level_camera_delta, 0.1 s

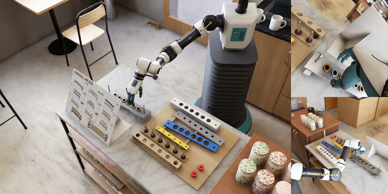R -127 1240 1158, 0 100 1, -64 1 -77, 59, tips 15 10 125, 24 84 125, 6 84 125, -10 40 65, -21 40 59. Base. Camera 2160, -4 73 69, 100 6 0

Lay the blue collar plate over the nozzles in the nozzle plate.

R543484470500499499501t500500500i500500500m500500500r500500500l500500501 B500500500
